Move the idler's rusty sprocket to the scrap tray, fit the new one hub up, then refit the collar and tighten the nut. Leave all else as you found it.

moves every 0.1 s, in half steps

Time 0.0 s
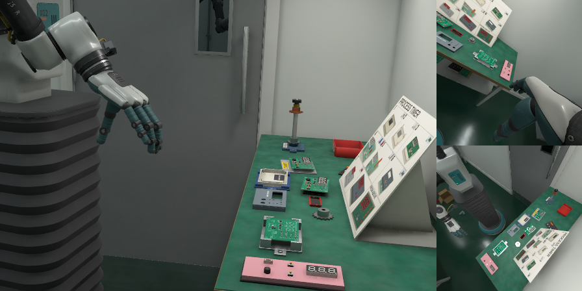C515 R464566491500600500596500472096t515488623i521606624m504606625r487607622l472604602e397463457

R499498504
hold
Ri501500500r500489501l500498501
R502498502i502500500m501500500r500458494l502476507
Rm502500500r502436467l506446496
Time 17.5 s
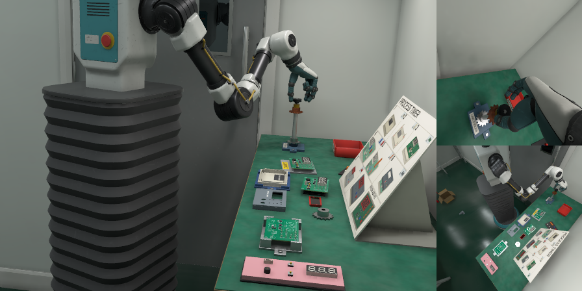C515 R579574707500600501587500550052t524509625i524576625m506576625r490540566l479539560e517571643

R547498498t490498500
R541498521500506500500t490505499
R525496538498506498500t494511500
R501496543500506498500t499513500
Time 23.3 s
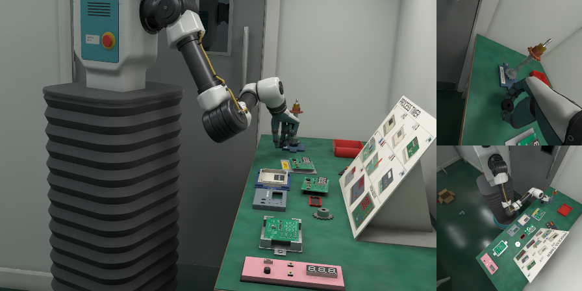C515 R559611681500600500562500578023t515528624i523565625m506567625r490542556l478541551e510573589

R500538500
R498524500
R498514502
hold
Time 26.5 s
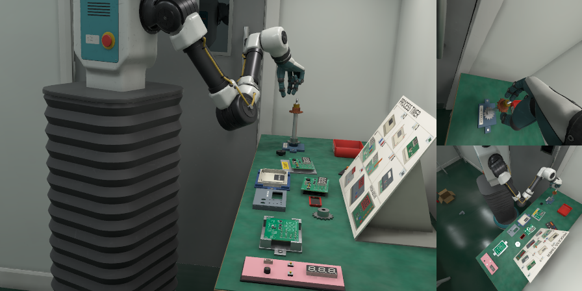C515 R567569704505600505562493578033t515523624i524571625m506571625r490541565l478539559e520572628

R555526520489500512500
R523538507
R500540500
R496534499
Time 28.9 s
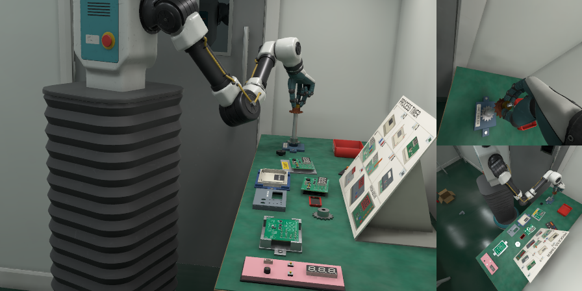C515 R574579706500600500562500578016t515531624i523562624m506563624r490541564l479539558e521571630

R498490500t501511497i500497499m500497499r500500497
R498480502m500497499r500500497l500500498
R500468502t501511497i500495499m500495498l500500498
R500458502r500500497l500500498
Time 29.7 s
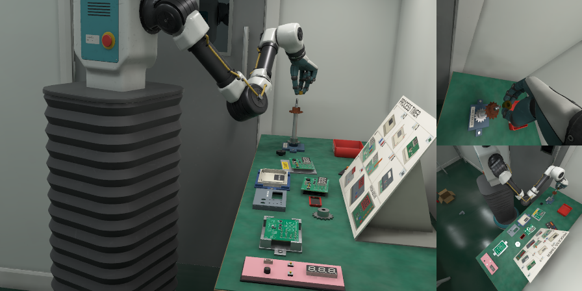C515 R576566704504600502562496578014t516533624i524561624m506562624r490541558l478541552e526567631

R545500440520500473500r499501498
R543538439521500470500m500496499l500501499
R535574448521500468500r499501499
R529592459516500473500t500509497i499496499m500495498
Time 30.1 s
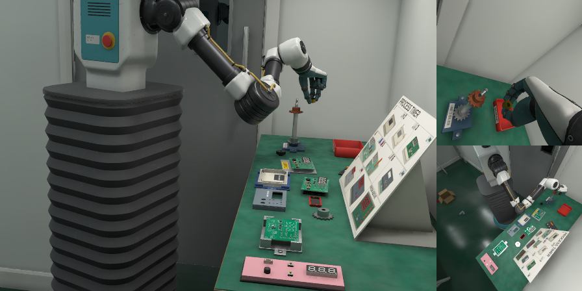C515 R586575694523596515560474576014t516533624i523561624m506563625r490542556l478542551e531562602

R523608468504498491500t500507498
R523610478492500511500i499497500m500496499r500501500
R521606486482500527500
R518602493479500532500
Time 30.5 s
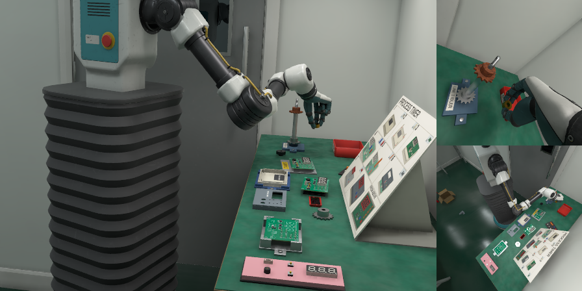C515 R590596689515598510561483577014t516533623i523562625m506563625r490543556l478542551e526565597

R511600498479500532500t500508498i500496499m500495498
R504598501484500527500t500510497i500495498m500494497
R500576500490500516500
R498552500t500512496i499494498m499493497
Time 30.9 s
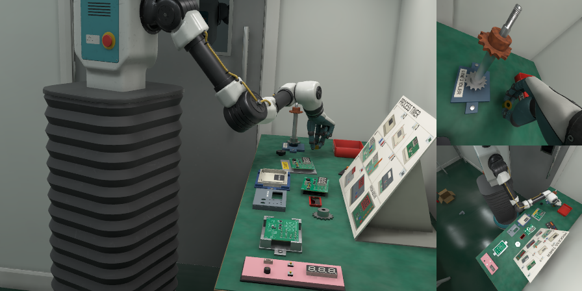C515 R591613689499600500562500578013t516533624i524561624m507562624r490543556l478542551e524569608

R498530500t500512497i499495499
R496520499t500507499i499497500m500495499
R498508500t500507498
Ri499497499
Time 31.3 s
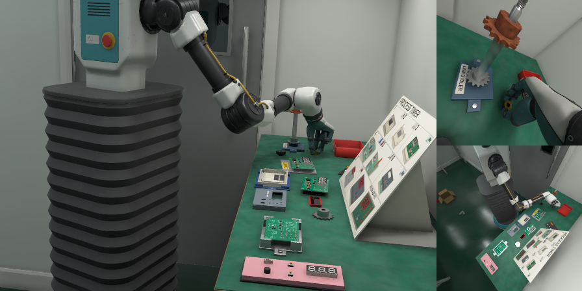C515 R590617689500600500562500578014t515533624i524561625m506562625r490543556l478542551e522571610

Rt500508498
hold
hold
Rt500504499i500498500m500497499
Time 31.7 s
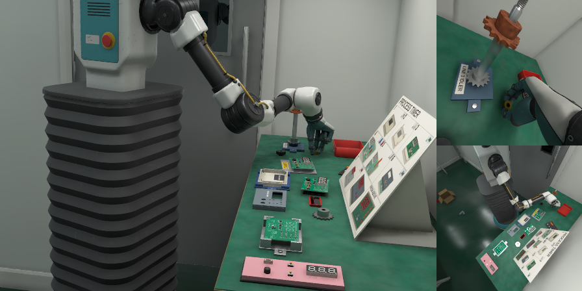C515 R590617689500600500562500578014t515533624i524561625m506562625r490543556l478542551e522571610

R498496500t500500499i500499500m500499500
R498490500t500498500i500502500m500502500
R498480500t500496500i500505500m500504500
R498466500t500490500i500512500m500511500r500499502l500499501
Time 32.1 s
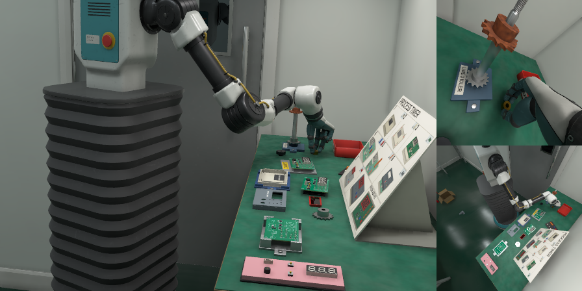C515 R591615689500600500563500578020t515529624i524564625m506565625r490543556l478542551e522571610

R498454500500500498500t500489500i500513500m500512500r500500504l500500503
R494430501504500493500i500509500m500508500r500498506l500499503
R491404502510500484500i500503500r500499503l501498506
R487386505515500477500r500497504
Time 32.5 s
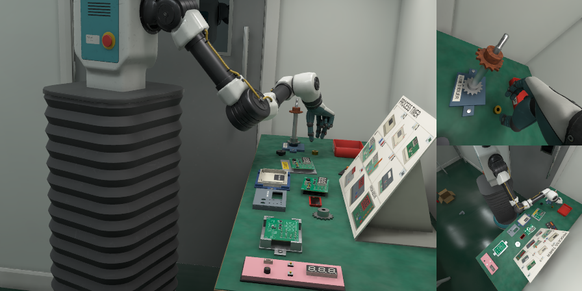C515 R590601689507600504562493578040t515519624i524574625m506575625r490541561l478540556e525567605

R482378510518500473500r500498503l500500503
R473382521512500480500r500499503l500500502
R467384532506500493500r500500502
R459394549496500511500
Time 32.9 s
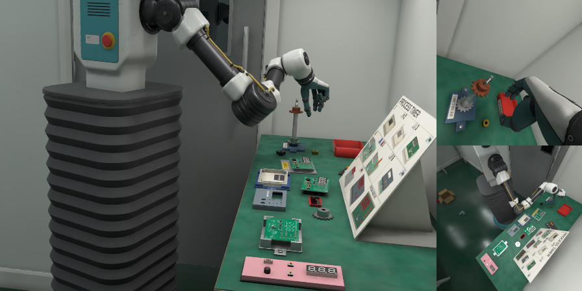C515 R586579693517598511561481577040t515519624i524574625m506575625r490540565l478540559e529563600

R453410562487500524500r500501502
R442442572482498527500l501499501
R440474571483498523500
R455508548
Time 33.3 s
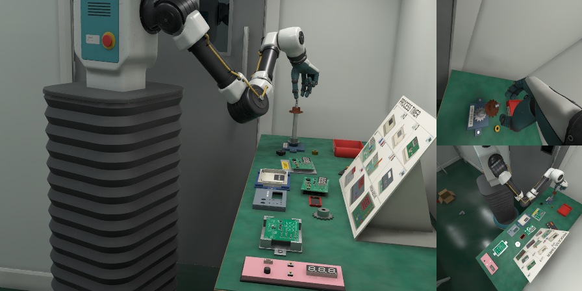C515 R575570706501600501562498578040t515519624i524574625m506575625r490540566l479539560e526568627

R478526520495500505500
R494538499
R499538496
R498536498
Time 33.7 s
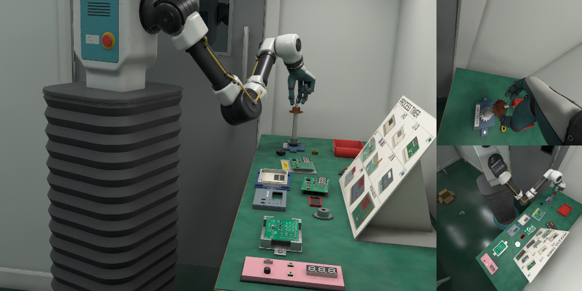C515 R574577706500600500562500578040t515519624i524574625m506575625r490540567l479539560e522571631

R498530502
R496524501
R498514502
hold
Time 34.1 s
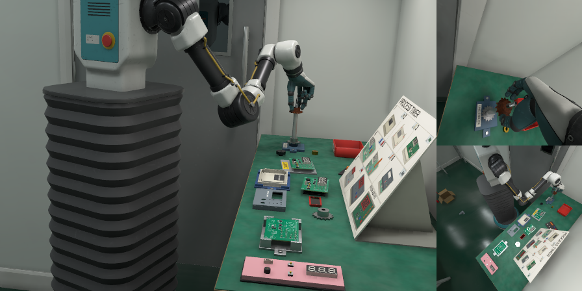C515 R574582707500600500562500578040t515519624i524574625m506575625r490540567l479539560e520572630

hold
hold
Rt500505500i500494500m500494500
Rt500511500i500488500m500488500
Rt500511500i500488500m500488500
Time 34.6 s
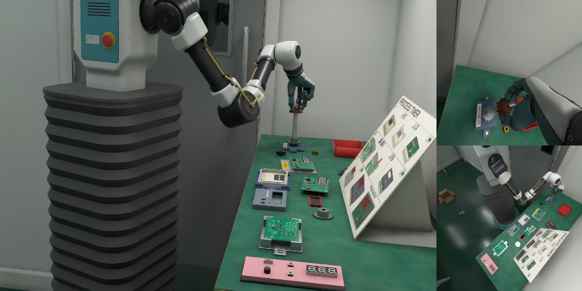C515 R574582707500600500562500578031t515523624i524569625m506570626r490540567l479539560e520572630

Rt500510500i500493500
Rt500497500i500495500m500494500
Rt501512497i499494498m500494497r500500498l500501499
Rt503526491i498487495m499487494r500500497l500500497
R496498499t504538484i497483493m499483491l501500497
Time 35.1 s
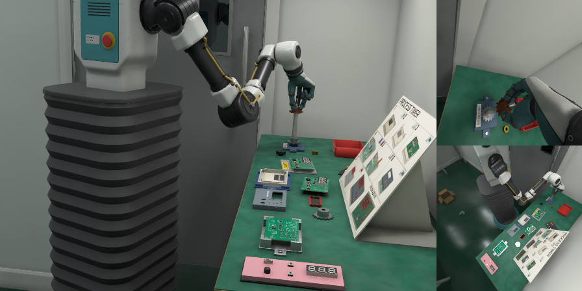C515 R574582707500600500562500578020t515527624i524562625m506562625r490540565l479539559e520572630

Rm499484492r500500497l501500497
Rt505537484i496482493m499482492r500500497l501501497
Rm499482491
R498494500r500500497l500500498
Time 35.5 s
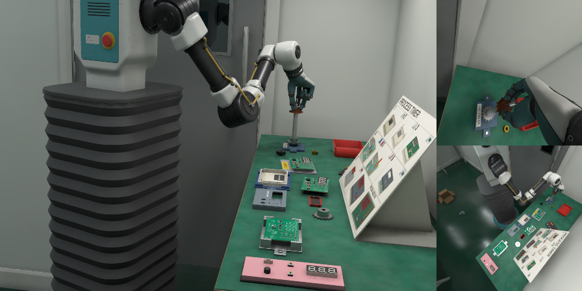C515 R574582707500600500562500578018t514529624i524562625m506562625r490540561l479540555e519572630

R498490500i497481493r500500497l500500498
R496486499
R496484499t505536484i497480492r500501497l500501498
R496478499
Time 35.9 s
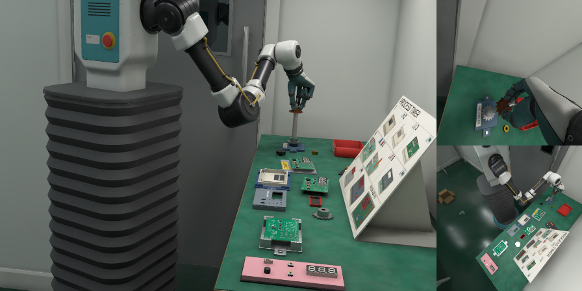C515 R574582707500600500562500578018t515529624i524562626m507563626r490540559l479540553e520572630

R496474499
R496470499
R498464500r500501499l500501499
R498458502
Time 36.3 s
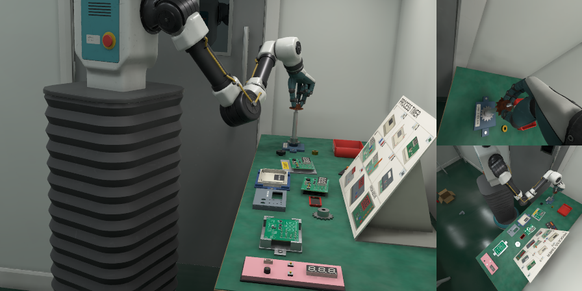C515 R574578707500600500562500578018t515529624i524562626m507563626r490541557l478541552e521571631

R496456499
R496454499r499501499
R496452499
R496448501
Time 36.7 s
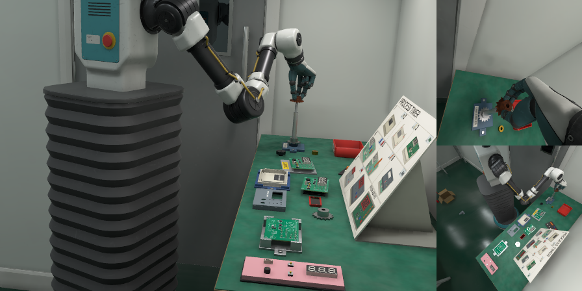C515 R574571707500600500562500578018t515529624i524562626m507563626r490542556l478542551e523569633

R502450498
R528466492505500495500
R561498482508500489500
R585530475514500480500
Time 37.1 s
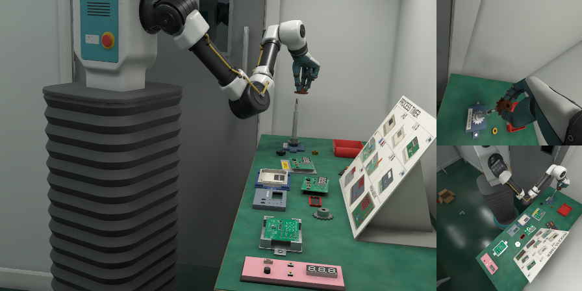C515 R579565706503600503562496578018t515529624i524562626m507563626r490542556l478542551e528565630

R593550472517502475500
R592564472516502473500
R589568475513502478500
R586572479502500492500
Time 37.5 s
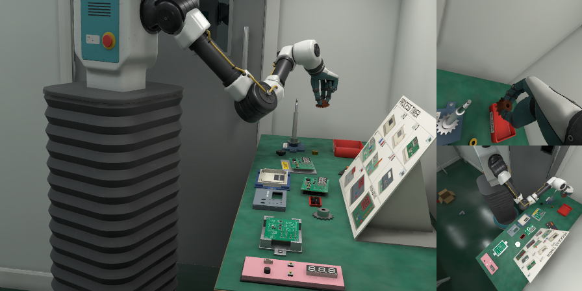C515 R596575702517598511561481577018t515529624i524562626m507563626r490542556l478542551e531564616

R590574482493502507500
R585574485486502518500
R577572485485502523500
R564572487487500522500
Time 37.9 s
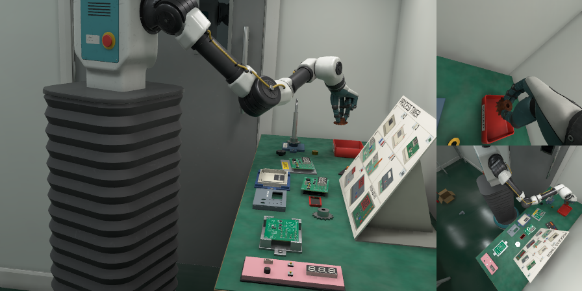C515 R614590698510599506563490577018t515529624i524562626m507563626r490542556l478542551e535560625

R551574488490500518500
R532560494493500513500
R513532497
R500508500498500502500
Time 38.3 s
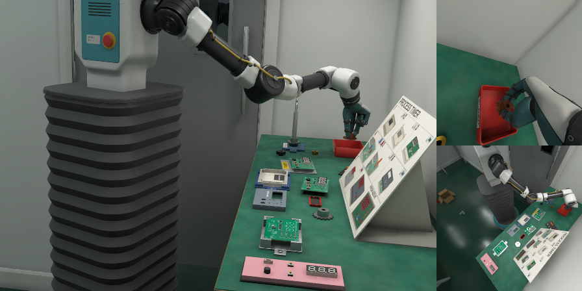C515 R622602696500600501564500577018t515529624i524562626m507563626r490542556l478542551e538553637

hold
hold
R494512499
R494526501
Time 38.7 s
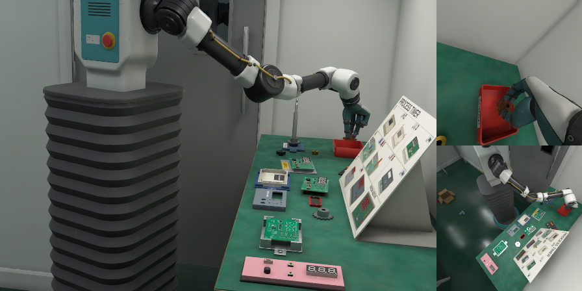C515 R622603696500600500564500577018t515529624i524562626m507563626r490542556l478542551e537553637

R494538501
R494536501
R494534501
R494528501
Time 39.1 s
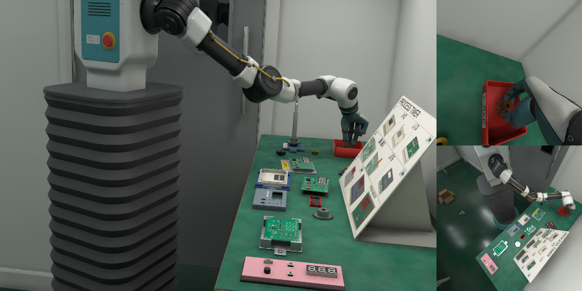C515 R621611696500600500564500577018t515529624i524562626m507563626r490542556l478542551e536554640

R496518499
R496512499
hold
hold
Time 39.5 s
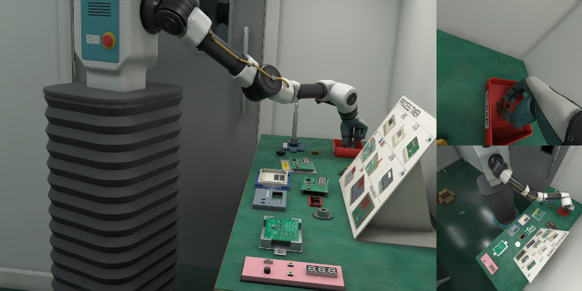C515 R621614697500600500564500577018t515529624i524562625m507562625r490542556l478542551e536553642

hold
Rt503519494i499490497m499490496
R496494499t501500500i500499500m500499500
R496488499t500498500i500502500m500502500
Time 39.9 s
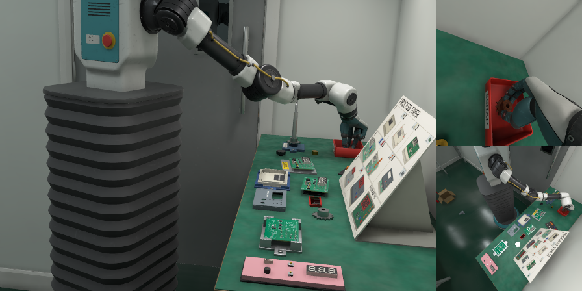C515 R621614697500600500564500577021t516527624i524563626m506563626r490542556l478542551e536553642

R496480497t499496500i499504500m500505500
R496466497t499492499i500511499m500511499r500499502l500499501
R495456495500500498500t500479499i499524499m500522499r501497503l501497503
R484456487504496491500t500482500i500521500m500520500r500498506l501498505
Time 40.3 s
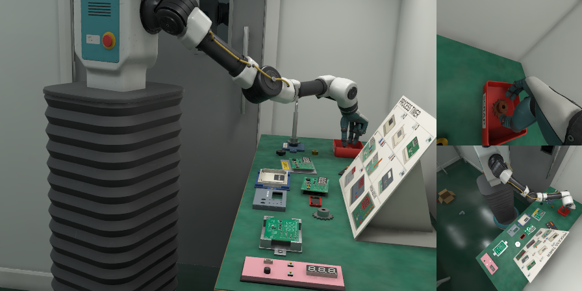C515 R621609696501600500564499577051t515514624i524580625m507579625r490540558l478540553e536554639

R470462476507492485500i500513500m500513500r500499504
R458472467511486478500t500497500r500500503l500500502
R454476464512482474500r500500502l500500502
R449482461510478473500r500500502
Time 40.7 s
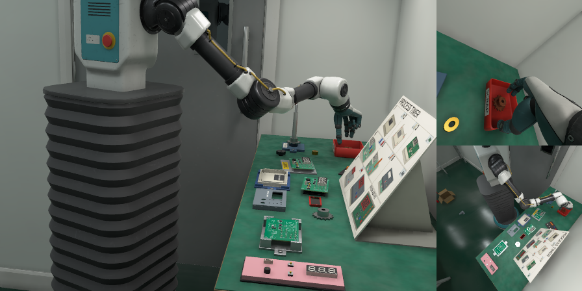C515 R615604690515599507555485582065t515507624i524587625m507587625r490540563l478539556e533562619

R445482458507474477500r500500502
R440482453502472480500r500500502l500500502
R437484448498470481500r500500502
R435486448497472483500r500500502
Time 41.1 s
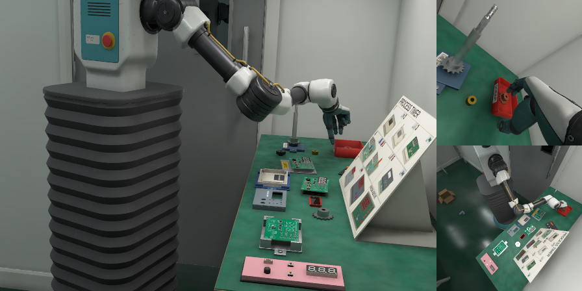C515 R606601683526596512539478589065t515507624i524587625m507587625r490540565l478539558e532558595

R437486448499476485500l501500501
R450488463500484492500
hold
R490496498
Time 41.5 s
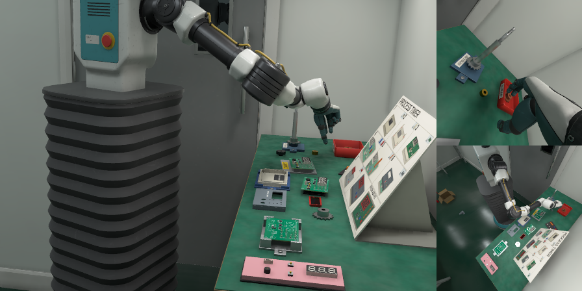C515 R597600676531594515527476593065t515507624i524587625m507587625r490540566l479539559e534544579

hold
hold
B500500499
B497500492
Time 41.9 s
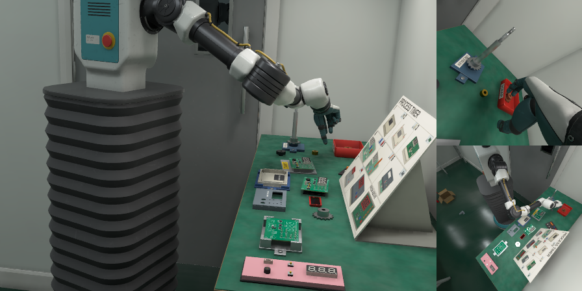C515 R597600675531594515527477593065t515507624i524587625m507587625r490540566l479539559e534544579

B493499480
B488499466
B483499454
B478499442
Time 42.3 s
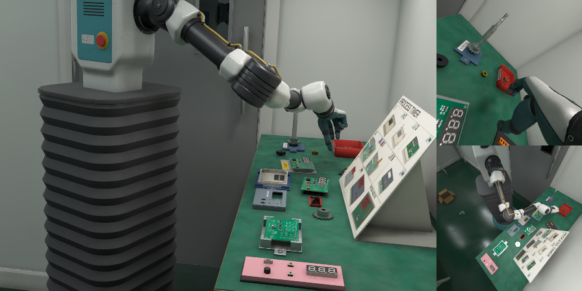C515 R598600653532594511537477590065t515507624i524587625m507587625r490540566l479539559e527544566

B476499434
B473499426
B472499423
B471499420
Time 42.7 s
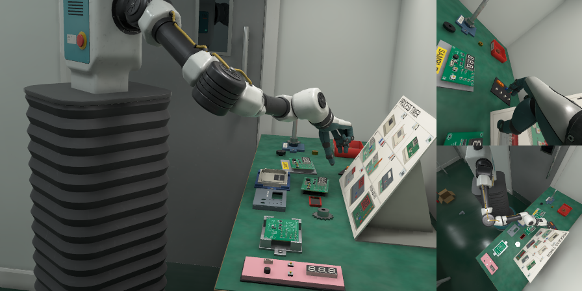C515 R593600613533594505553477581065t515507624i524587625m507587625r490540566l479539559e505544539

B473500423
B474500427
B476499433
B479499440
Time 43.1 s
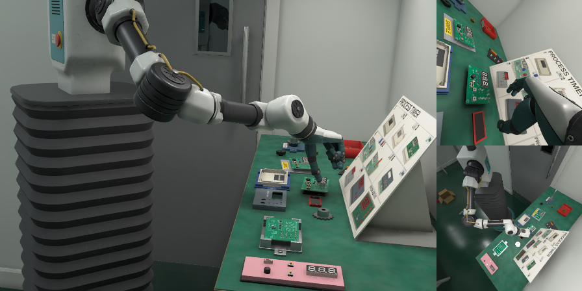C515 R578599570534594498569476568065t515507624i524587625m507587625r490540566l479539559e477544516

B483499451
B487499465
B492499478
hold
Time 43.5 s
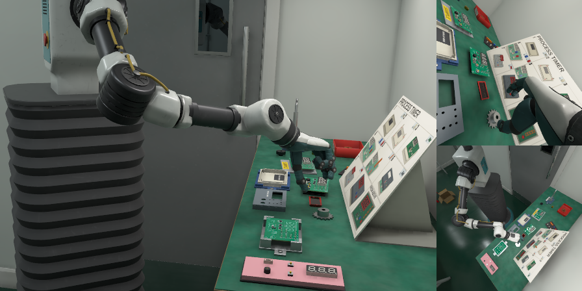C515 R567599548534594494577476560065t515507624i524587625m507587625r490540566l479539559e461544507

hold
hold
hold
hold
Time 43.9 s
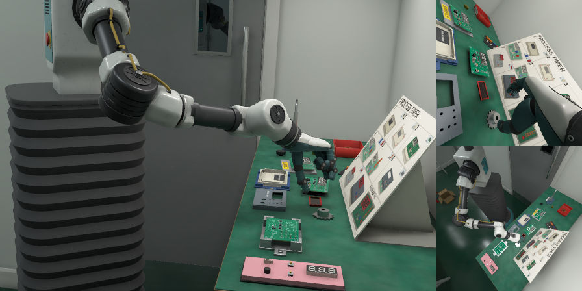C515 R568600549533594494577477560065t515507624i524587625m507587625r490540566l479539559e461544507

R498498498500500502500
R511504486498496510500
R526512475498490520500
R532516474500486529500
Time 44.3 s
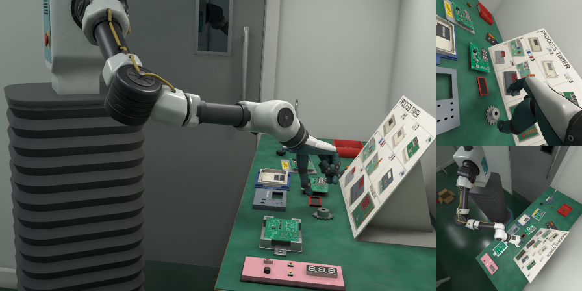C515 R569601546528596494576482562065t515507624i524587625m507587625r490540566l479539559e463545508

R526518481503486535500
R518518490506488538500
R511518494509490537500
R504512501507492526500
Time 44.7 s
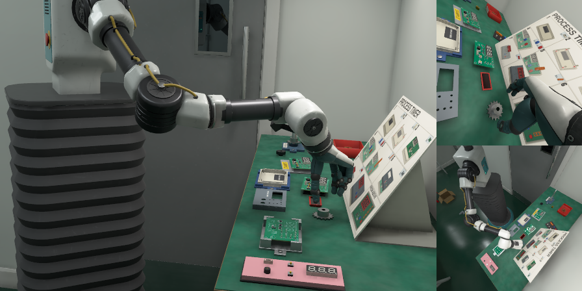C515 R573606543503600500573498568065t515507624i524587625m507587625r490540566l479539559e475551519

R500504502
hold
hold
hold
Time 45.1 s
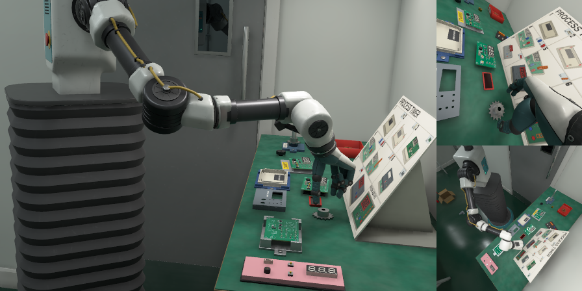C515 R573607543500600500572500569065t515507624i524587625m507587625r490540566l479539559e477552522

R492518500t500512500i500489500m500489500
R486538499t500513500i500488500m500488500
R485546501t500513500i500488500m500488500
R494534501t500510500i500488500m500488500
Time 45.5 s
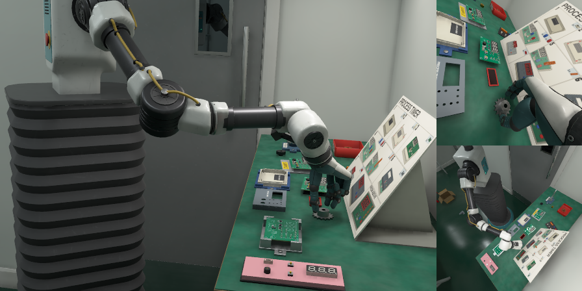C515 R571613543500600500572500569040t515520624i524575625m506575625r490540566l479539559e476554523

R497518504t500509500i500488500m500488500
Rt500509500i500487500m500488500
Rt500509500i500494500m500495500
Ri500496500m500499500
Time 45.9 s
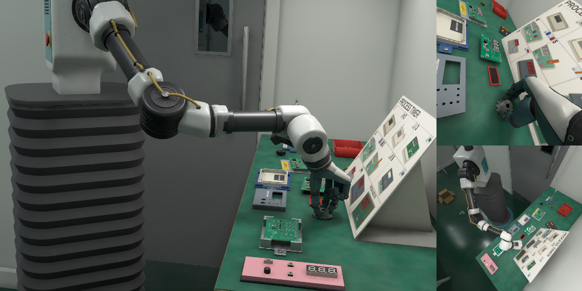C515 R571615543500600500572500569022t515527625i524564626m507565626r490540566l479539559e476555524

Rt501506498i499496498m500496498r500500499l500500499
Rt502514495i498492497m499491496r500500497l500500498
Rt502520493i498488496m499488495l501500497
R500492502i498489496r500500497
R500486502t502521493i498488496m500489496r500500497l501501497
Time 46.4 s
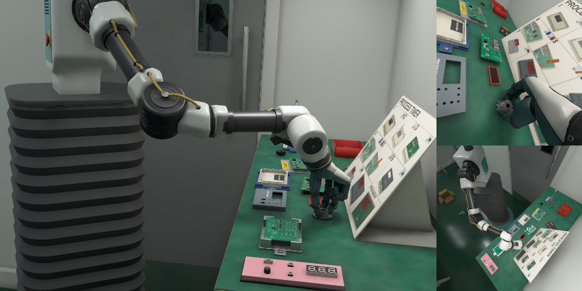C515 R571615543500600500572500569019t515528624i524562625m506563625r490540563l479539557e476555524

R498474502r500500497
R498464502t502522493r500500497l500500498
R496448511499502496500r500500497l500500498
R494432531497506487500
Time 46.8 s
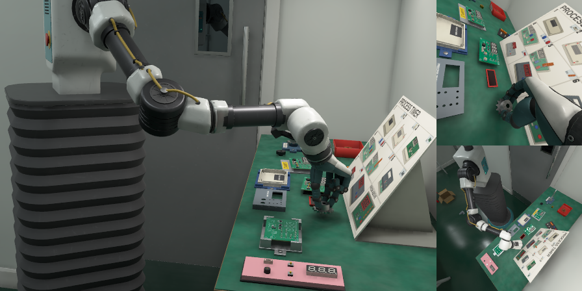C515 R571610543501600500573500569019t515528624i524562625m506563625r490540560l479540554e475553521

R490422549497510477500
R486420560496514471500r500501498l500501498
R485424564499516467500
R484428566503518466500
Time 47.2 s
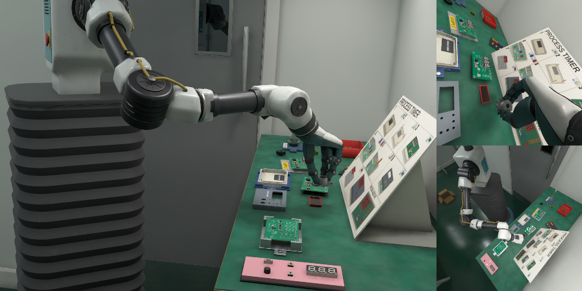C515 R570596553518598496577489563019t515528624i524562625m506563625r491540557l479541552e468547512

R487426571506518469500r499501499l500501499
R489420573509520477500
R491416576513522486500
R493414576516524493500r500502499
